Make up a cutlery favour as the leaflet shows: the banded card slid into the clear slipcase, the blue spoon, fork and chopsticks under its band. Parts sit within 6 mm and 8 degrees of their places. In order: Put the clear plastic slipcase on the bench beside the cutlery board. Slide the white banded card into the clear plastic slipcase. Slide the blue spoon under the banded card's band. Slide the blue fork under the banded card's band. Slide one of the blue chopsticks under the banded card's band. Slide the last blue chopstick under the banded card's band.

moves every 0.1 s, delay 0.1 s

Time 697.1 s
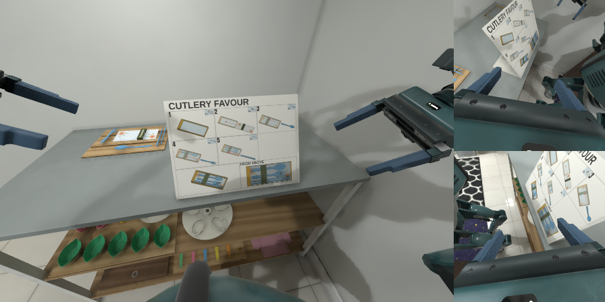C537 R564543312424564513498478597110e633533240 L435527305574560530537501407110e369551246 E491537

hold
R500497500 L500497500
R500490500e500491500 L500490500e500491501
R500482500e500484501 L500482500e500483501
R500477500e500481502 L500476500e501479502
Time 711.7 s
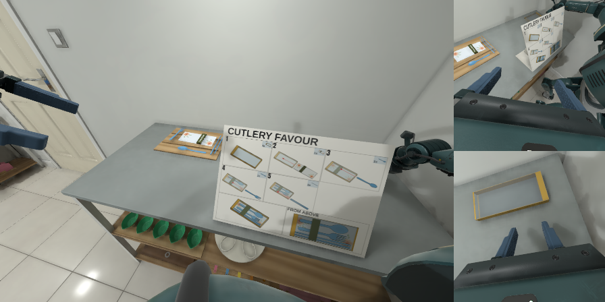C537 R650604367518579559596500471051e631546262 L434527305574560530537501407110e369550246 E491537

R503494527
R502496518
R502498509500500499500
hold
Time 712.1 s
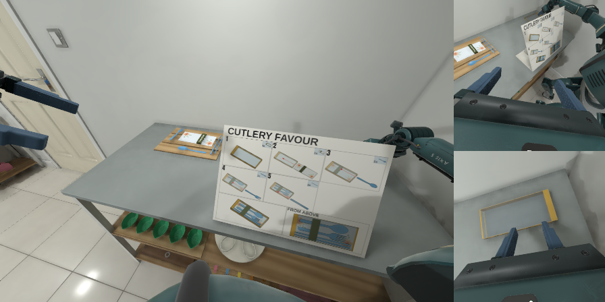C537 R651602379518579559596501471051e625556274 L434527305574560530537501407110e369550245 E491537

hold
hold
R501500499500501500500 B500500501
R504500496 B500499503
R507500493500501500500 B499499506
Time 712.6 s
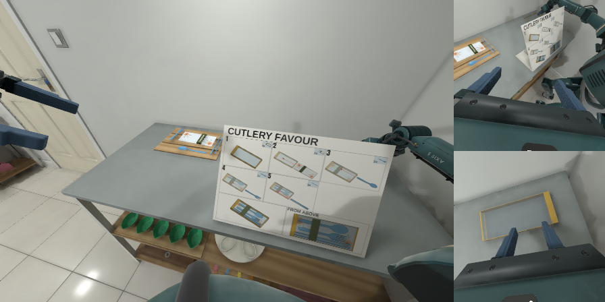C537 R651602380518579559596500470051e624556275 L434527305574560530537501407110e369550246 E491537

R510499490500502500500 B499498510
R511500487500503500500 B499498513
R514500484500503500500 B499497515
R516501481500504500500 B498497517
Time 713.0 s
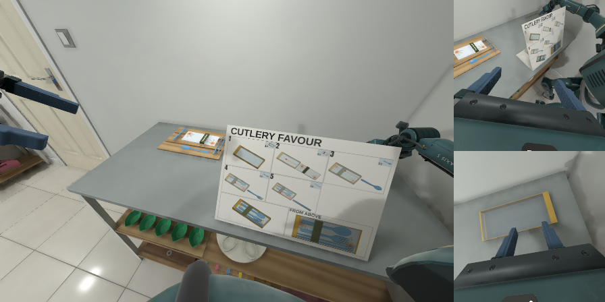C537 R655601376520579558595500468051e627554271 L435527305574560530537501407110e369550246 E491537

R518500479500504500500 B498496520
R518501478500504500500 B498496522
R519501476500505500500 B498496522
R519500475500505500500 B498496522
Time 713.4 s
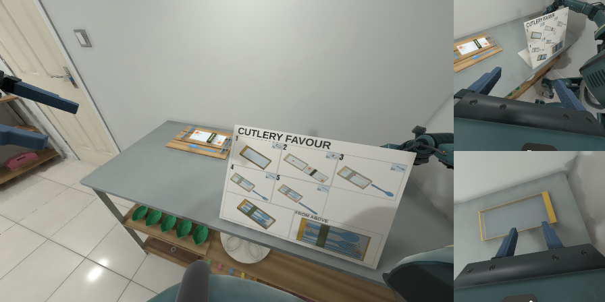C537 R662602367523579557593500462051e630548264 L434527305574560530537501407110e369550246 E491537

R519499475500504500500 B498496523
R518500476499504501500 B498496523
R517501476499504500500 B498497521
R515500478500504500500 B498497519
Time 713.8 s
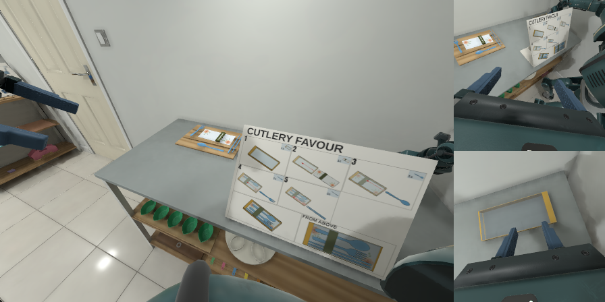C537 R670602357527579555590500456051e632540258 L434527305574560530537501407110e369550245 E491537

R512500480500504500500 B498497517
R511500483500503500500 B498497515
R509501486500502500500 B499498512
R506500490500502500500 B499498509
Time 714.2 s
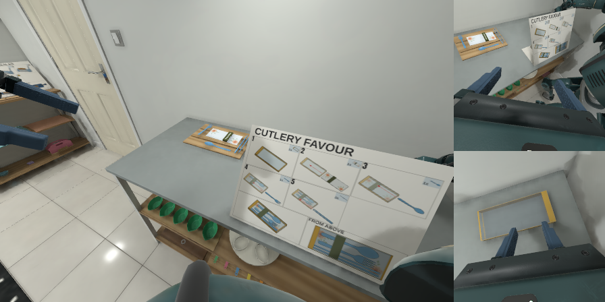C537 R676601348530579554587500451051e632533254 L434527305574560530537501407110e369550246 E491537

R504500494 B500499506
R502500496
hold
hold
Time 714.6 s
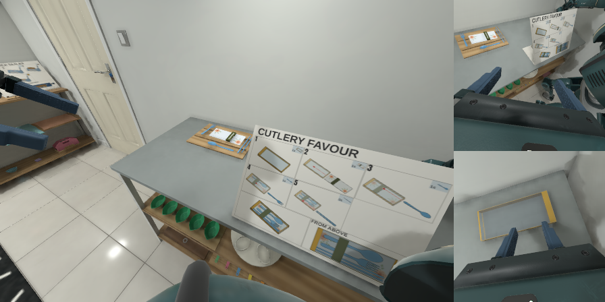C537 R678602345531579553587500450051e632530253 L434527305574560530537501407110e369550246 E491537

hold
R500500500
R500499500 L500502500
Re500503498 L500507500e500507500
Re500507497 L500512500e500513501
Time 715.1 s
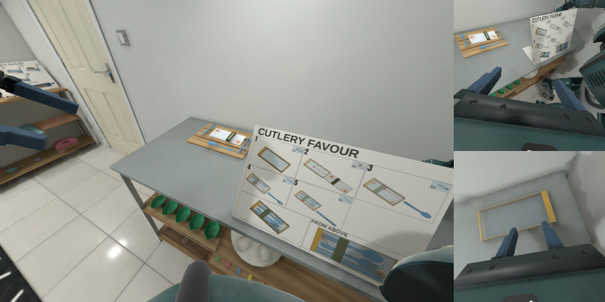C537 R678601345531579553587500450051e632530253 L435528305574560530537501407110e369551245 E491537

Re499510496 L500515500e500516501
Re499510496 L500516500e500517501
Re499510496 L500516500e500517501
Re500510497 L500514500e500514500
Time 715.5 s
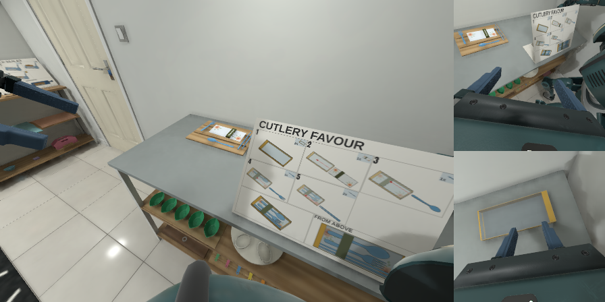C537 R678595345531579553587500450051e632527251 L434527305574560530537501407110e369550245 E491537

R501501500e500508498 L500511500e500511500
Re500505499 L500507500e500507500
hold
hold
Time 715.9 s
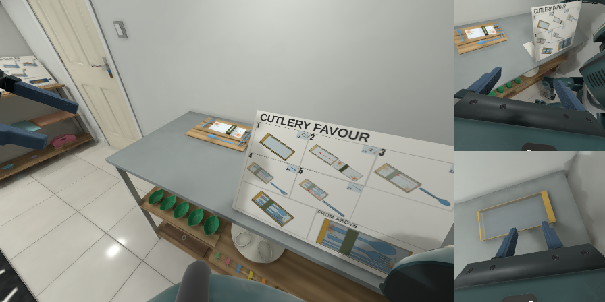C537 R678590345531579553587500450051e632526250 L435527305574560530537501407110e369550246 E491537

hold
hold
R502501506501500499500
R505502514503499498500
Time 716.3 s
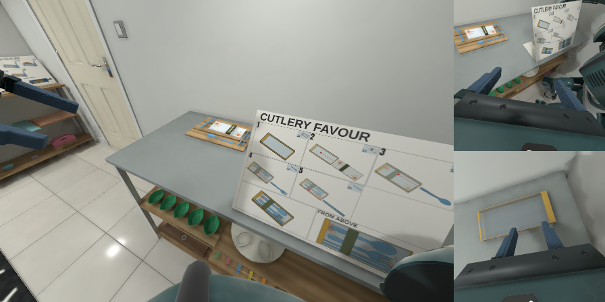C537 R678590345531579553587500450051e632526250 L435527305574560530537501407110e369550246 E491537

R510504526506499497500
R514505535508499496500
R516505540509498495500
R517505542510498494500
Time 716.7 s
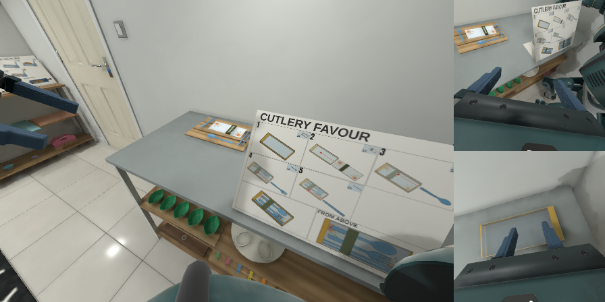C537 R683591357533572561587500452051e632536256 L434527305574560530537501407110e369550246 E491537

R515506537509499495500
R511508530507499496500
R507506518504499497500
R503505509502500498500
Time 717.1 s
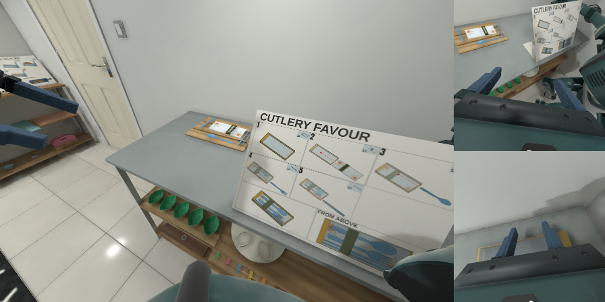C537 R688595371536563569589501454051e627554270 L434527305574560530537501407110e369550246 E491537

R502502503
hold
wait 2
R500501500
R500503500
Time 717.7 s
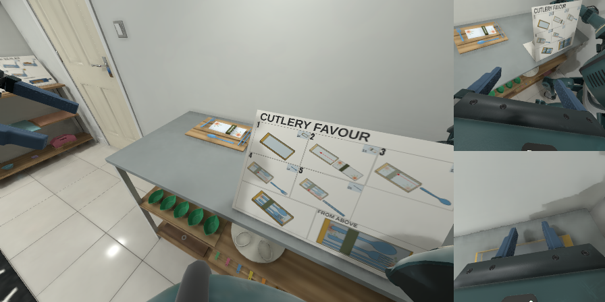C537 R689595372537562569588500453051e625556273 L434527305574560530537501407110e369550246 E491537

R500504500
R500505500
R500505500
R500505500
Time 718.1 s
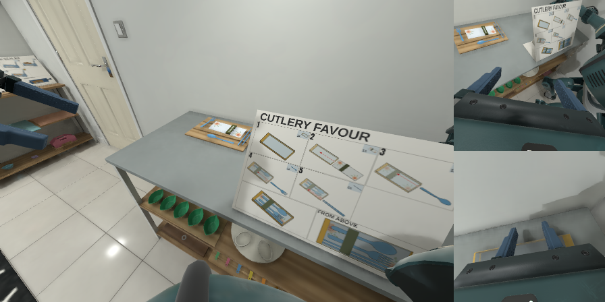C537 R689597372537562569588500453051e625556273 L434527305574560530537501407110e369550246 E491537

R500505500
R500505500
R500505499
R499503498
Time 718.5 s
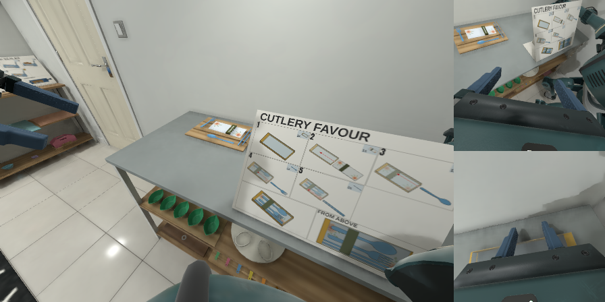C537 R689599372537562569588500453051e625557274 L435527305574560530537501407110e369550246 E491537

R499501496
R498500495
R498500495
R498501495
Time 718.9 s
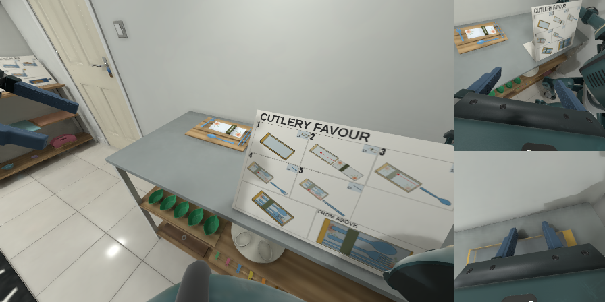C537 R689600371537562569588500453051e626557271 L434527305574560530537501407110e369550246 E491537

R499501495
R498501495
R498501495
R498501496
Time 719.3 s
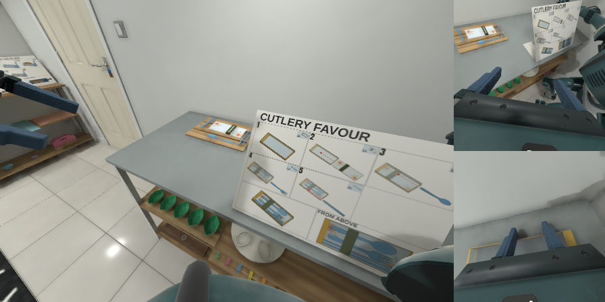C537 R688600369537562570588500453051e628555268 L435527305574560530537501407110e369550246 E491537

R498501497
hold
hold
hold
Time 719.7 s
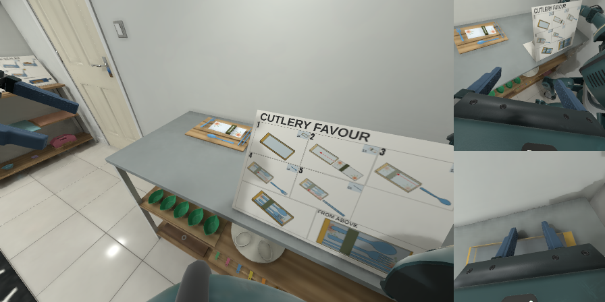C537 R687600368537562570588500453051e629553266 L435527305574560530537501407110e369550246 E491537

R499501497499500501534
R497501493498500501500
R495501487496500502500
R492501482495500503500
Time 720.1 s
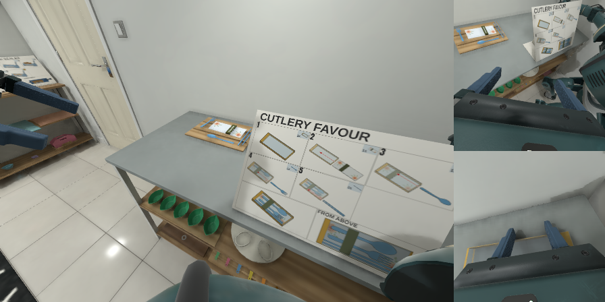C537 R686600366536563568588500453065e629552265 L434527305574560530537501407110e369550246 E491537

R491501478494500503500
R490501476493499503500
R490501476493499504500
R490501476493500504500
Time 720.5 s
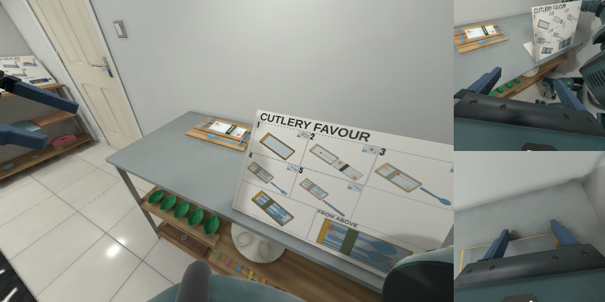C537 R682600356533571563589500454085e632541259 L434527305574560530537501407110e369550246 E491537

R492500475493500504500
R493500473492500504500
R494500472492500504500
R495501472493500504500
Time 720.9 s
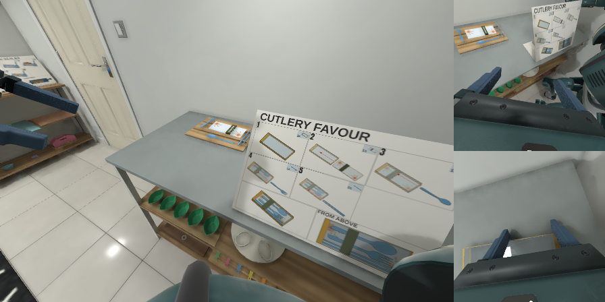C537 R678600345529579554589500453085e632529254 L435527305574560530537501407110e369550246 E491537

R495500473493500504500
R495500473493500504500
R495500474493499503500
R496501477493499503500
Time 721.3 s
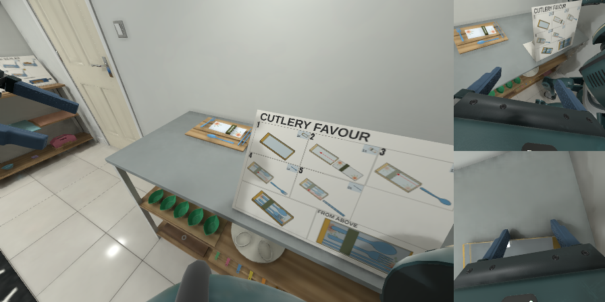C537 R676600333524585546588500453085e631521250 L435527305574560530537501407110e369550246 E491537

R497501483495500503500
R498500489497500502500
R499496495
R501491500499500500523
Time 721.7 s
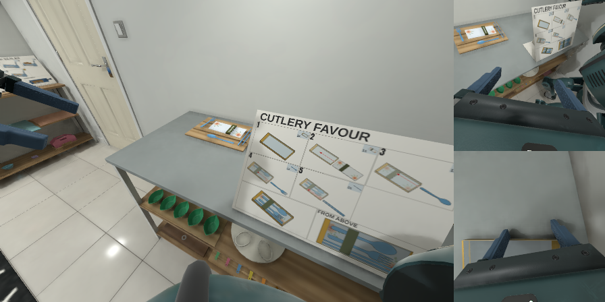C537 R675600327521589541589500454085e630518248 L435527305574560530537501407110e369550246 E491537

R502487502499502500500
R502484502499505500500
R501487500499509501500
R499492497499513501500
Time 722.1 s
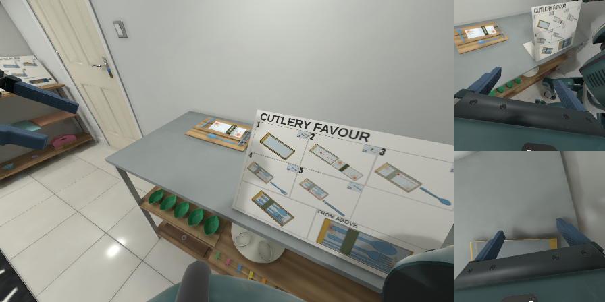C537 R676595328523589539586500449108e629515247 L435527305574560530537501407110e369550246 E491537

R499496495498517501500e495488506
R499498494498519501500
R498499494498519502500
R498499493498518502500
